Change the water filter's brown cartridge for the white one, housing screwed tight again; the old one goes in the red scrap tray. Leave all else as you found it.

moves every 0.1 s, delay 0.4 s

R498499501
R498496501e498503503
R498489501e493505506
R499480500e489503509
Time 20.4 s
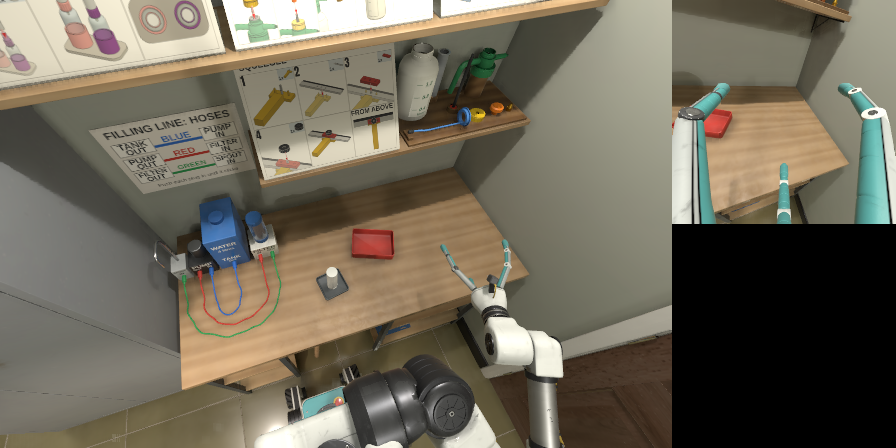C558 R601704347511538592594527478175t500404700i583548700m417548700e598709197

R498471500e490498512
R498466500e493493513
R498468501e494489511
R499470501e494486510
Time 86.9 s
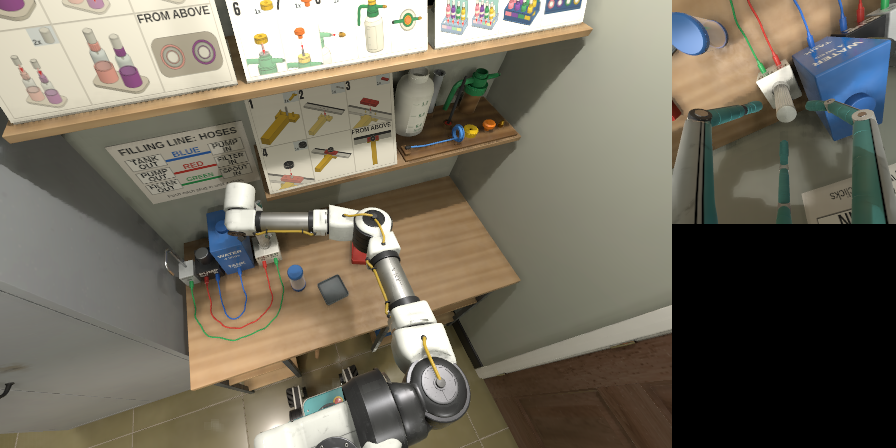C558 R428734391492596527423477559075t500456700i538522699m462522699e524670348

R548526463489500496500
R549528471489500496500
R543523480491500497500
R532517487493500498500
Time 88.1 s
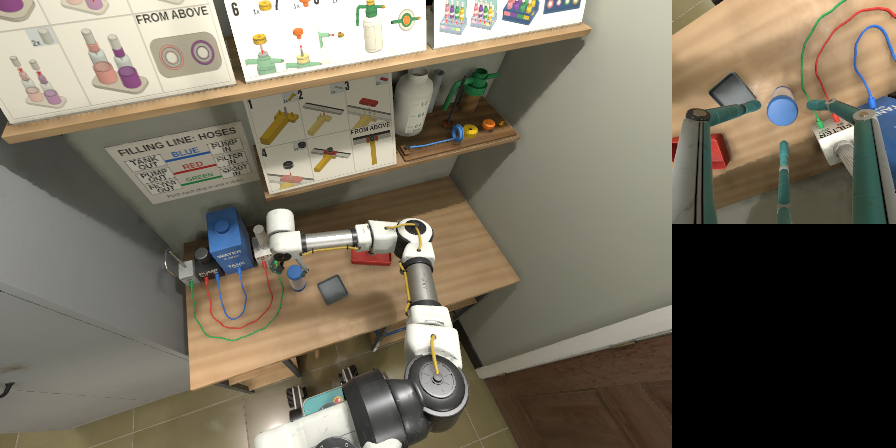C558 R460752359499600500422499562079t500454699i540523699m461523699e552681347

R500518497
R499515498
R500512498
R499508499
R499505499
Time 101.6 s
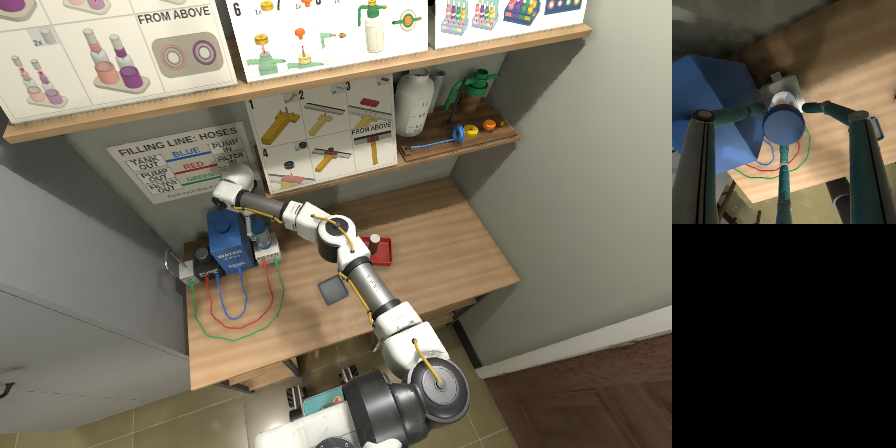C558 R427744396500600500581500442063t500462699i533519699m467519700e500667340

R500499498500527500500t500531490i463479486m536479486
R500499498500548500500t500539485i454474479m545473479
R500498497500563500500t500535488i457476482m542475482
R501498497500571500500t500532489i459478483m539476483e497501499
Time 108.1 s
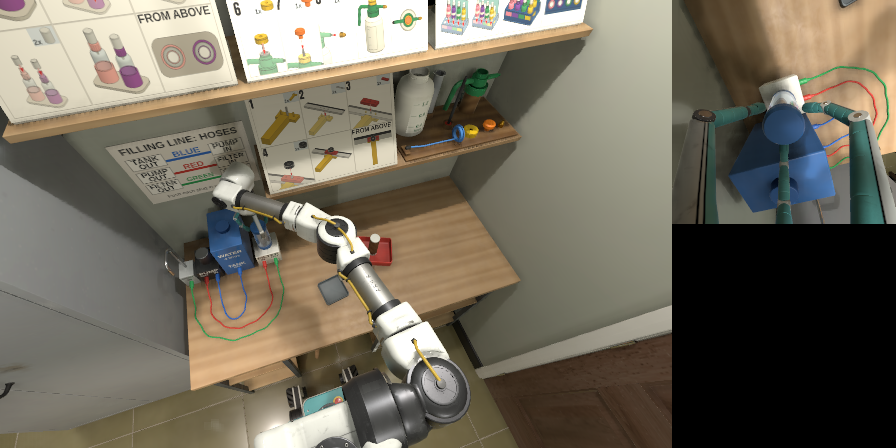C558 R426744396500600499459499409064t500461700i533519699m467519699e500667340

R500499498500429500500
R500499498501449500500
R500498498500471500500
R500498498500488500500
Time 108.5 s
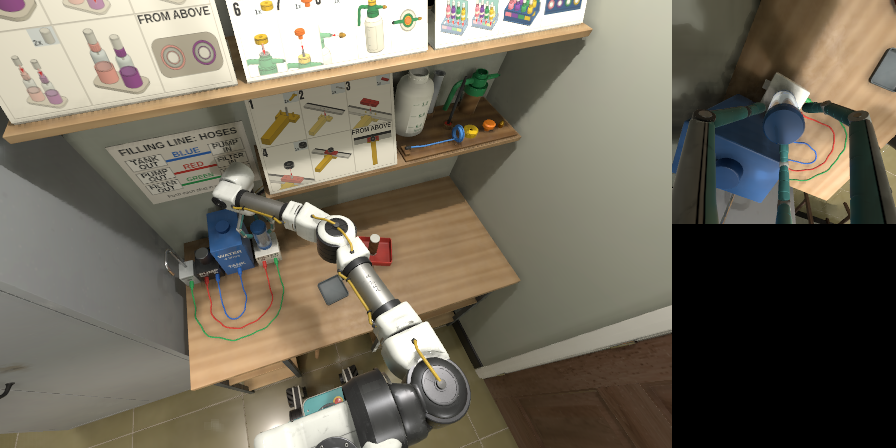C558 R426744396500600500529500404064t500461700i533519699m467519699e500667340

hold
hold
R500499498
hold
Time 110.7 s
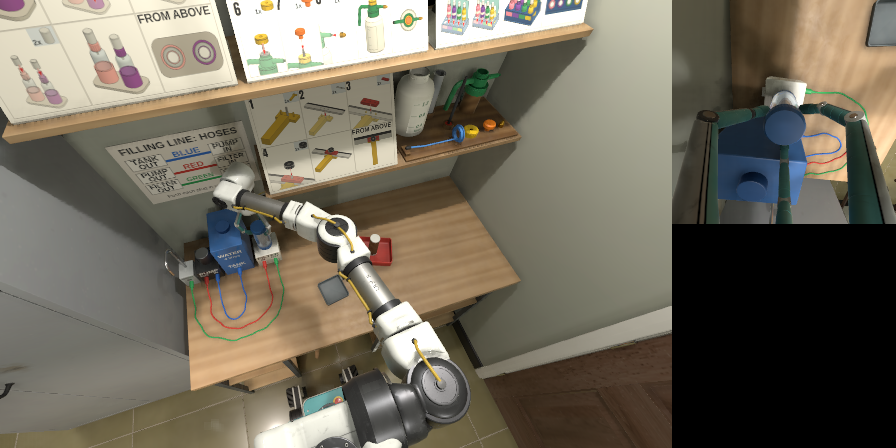C558 R427745396500600499481499402050t500470698i528516699m473516699e501667339

R499498497500575500500
R499498497500575499500
R499498497500574500500i454476480e494502498
R499498498500574500500t500533489
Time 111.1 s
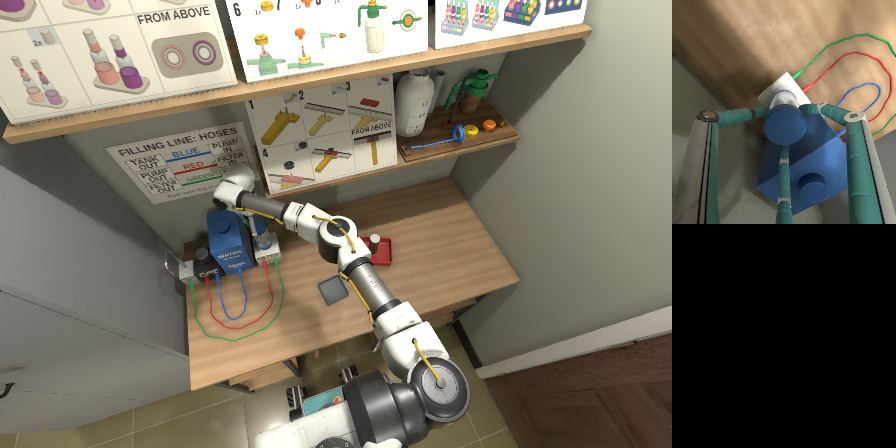C558 R427745396500600500415500447050t500470698i528516699m473516699e501668340

R499498498500574500500m543475481
R499498498500575500500e495502497
R499498498500575499500
R500498498500575500500
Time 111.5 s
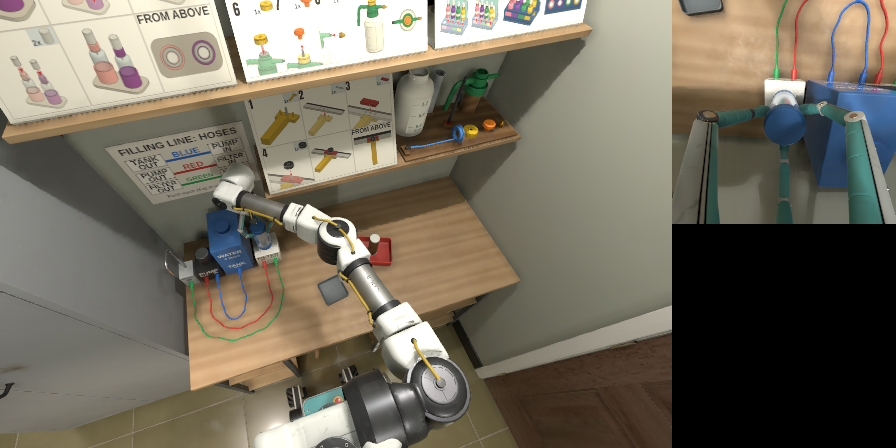C558 R426745396500600500404500527050t500469698i528516699m473516699e500669339

R500498498500575500500e497503498
R500498498500575500500t500534489m544475480
R500498498500574500500
R500498498500574500500e495502498
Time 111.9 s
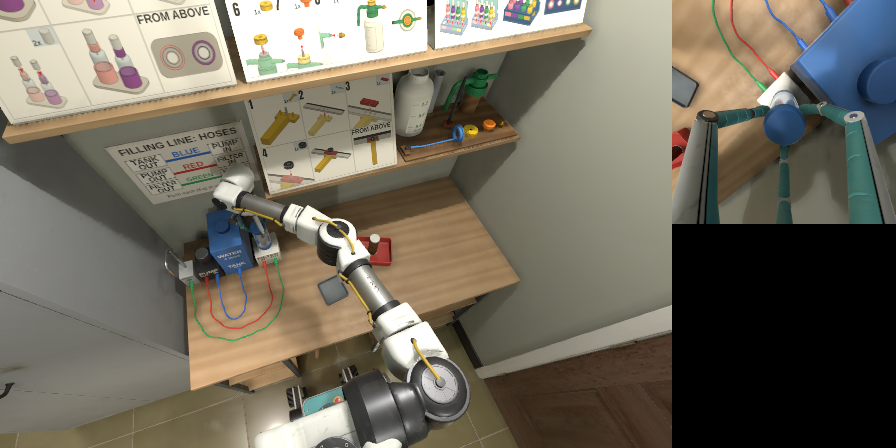C558 R426745396500600500454500589050t500469698i528516699m473516699e500670339

R500499499500574500500
R500498498500575500500
R500499498500575500500t500533489m543475481
R501499498500575500500e494503498
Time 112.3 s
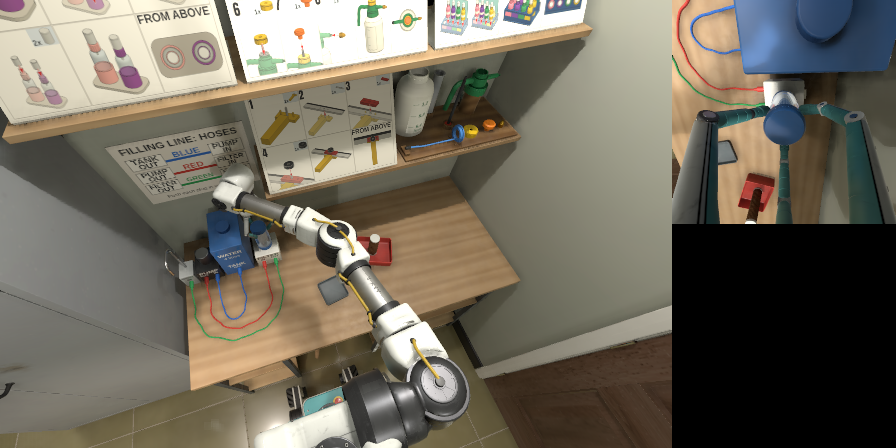C558 R426745396500600500534500594050t500470698i528516699m473517699e500671339

R501498498500562500500
R501498498500540500500
R501498498500520500500
hold
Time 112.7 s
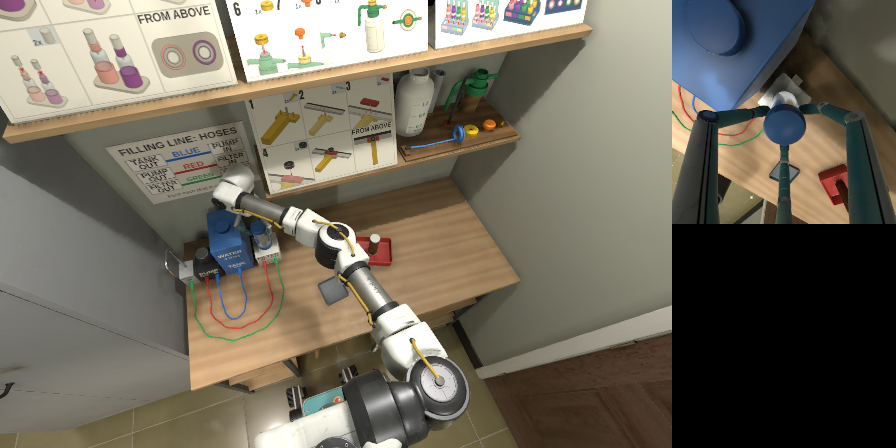C558 R426745396500600500588500548050t500470698i528516699m473517699e499673338

hold
hold
hold
R501498497500499500500t500525493i464482487m534480487
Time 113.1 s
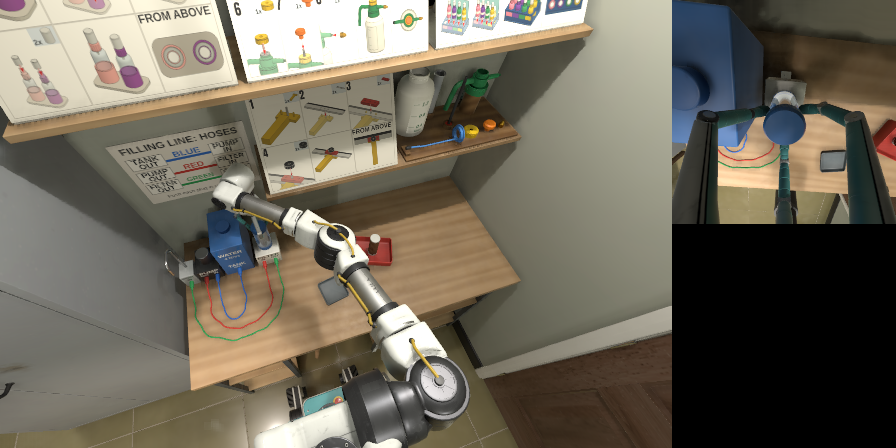C558 R427745396500600500599500486050t500470698i528516699m473516699e499674338

R501498497500498500500t500509498i487494497m512493497
R501498498500496500500t500499500i501500500m499500500
R500498498500491500500t500499500i501501500m499501500
R500498498500473500500t500499500i502501500m499502500
R500499497500453500500t500499500i502501500m499502500
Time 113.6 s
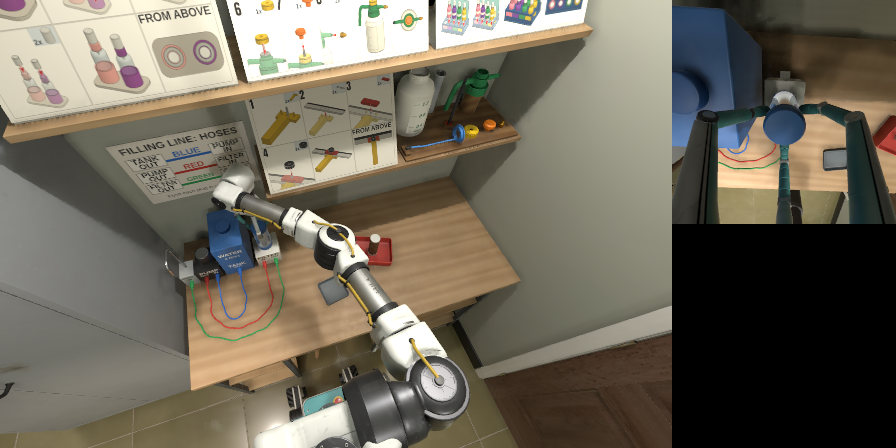C558 R427745396500600500599500484050t500469698i528516699m473516699e499674338

R500499497500437500500t500497500i503501500m498503500
R500499498500429500500e500493500
R500499498500426500500i502501500m498501500
R500498498500425501500t500499500i501501500
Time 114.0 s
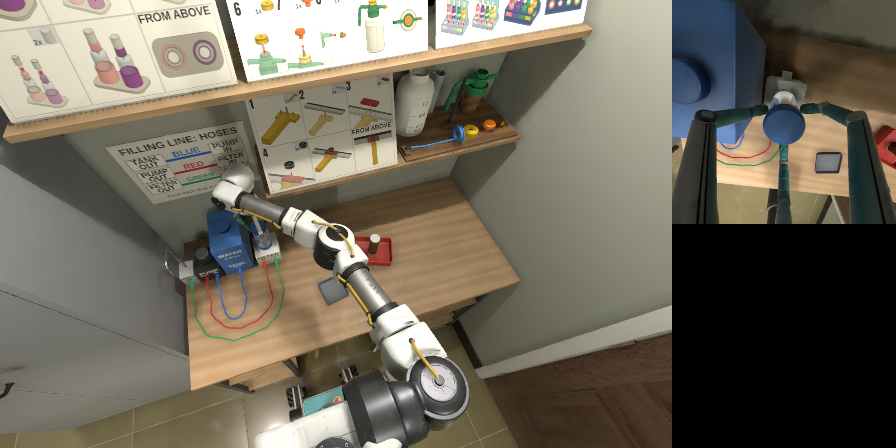C558 R427745396500600500600500500056t500466698i530517699m470517699e499673338

R500499498500425500500t500498500m499500500
R500498498500426500500t500498501m499500500
R500499498500426500500e497494499
R500499498500425500500
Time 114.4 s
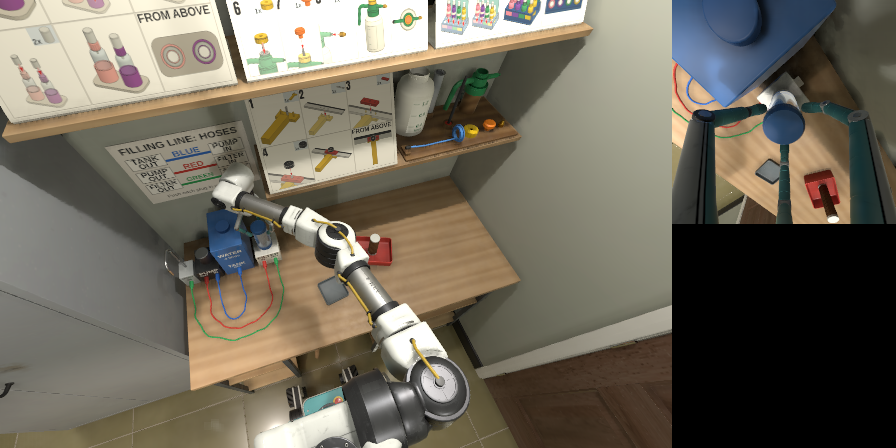C558 R427745396500600500572500570061t500464698i533518699m468519699e499671339

R500499498500425500500
R500499498500425500500
R500499498500425500500
R500499498500425500500e497494500
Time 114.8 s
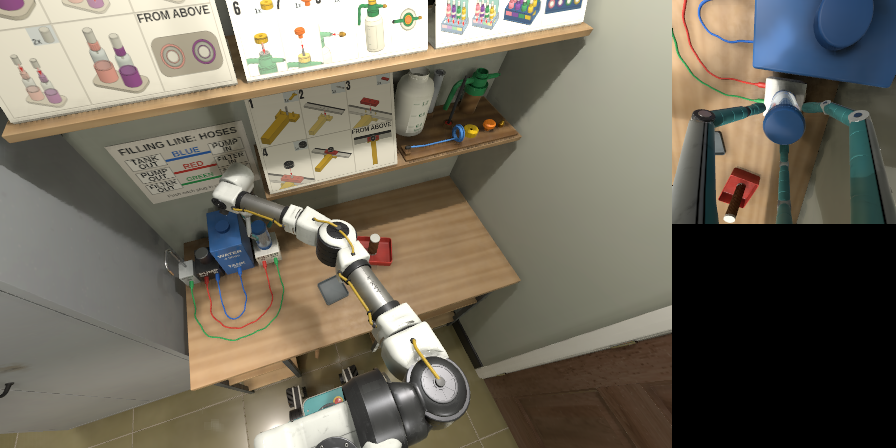C558 R426745396500600500497500600063t500462699i533519699m467519699e500671339

R500499498500426500500
R500498498500426499500
R500498498500426500500
R499498497500425500500
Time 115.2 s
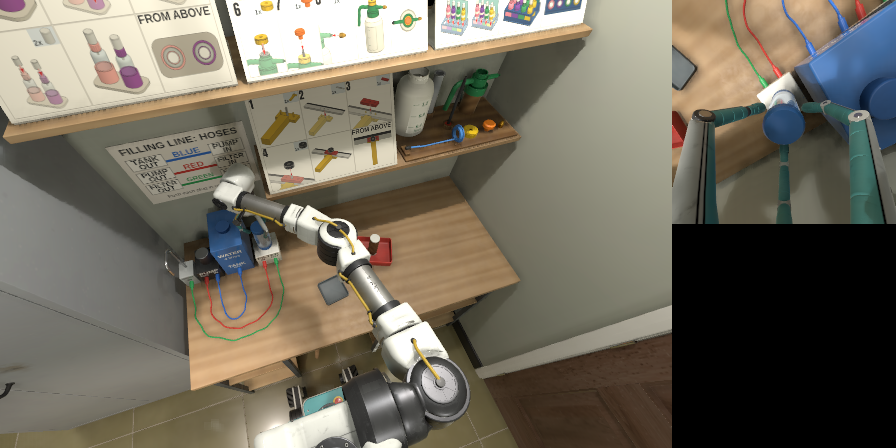C558 R426745396500600500432500573063t500462699i533519699m467519699e500670339

R500499498500425500500e497497498
R500499498500425500500
R500499498500425500500
R500499498500425500500
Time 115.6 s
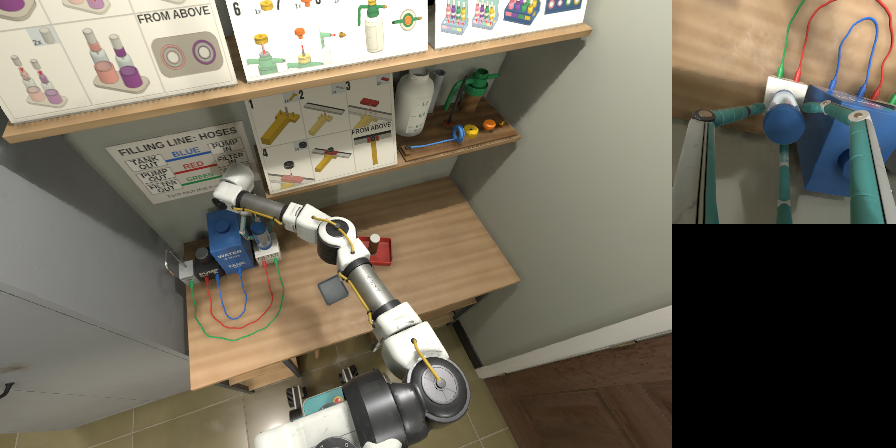C558 R426745396500600500401500489063t500462699i533519699m467519699e500668340

R500499498501425500500e498496500
R500499498501425500500
R500498498501426500500
R500498498500426500500
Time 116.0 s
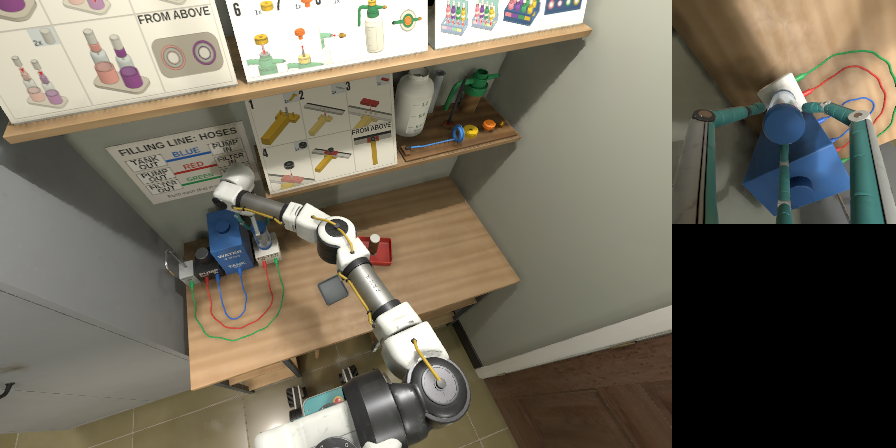C558 R426745396500600499441499419063t500462699i533519699m467519699e500668340

R500498498500425500500
R500499498500429500500e497498498
R500499498500448500500
hold
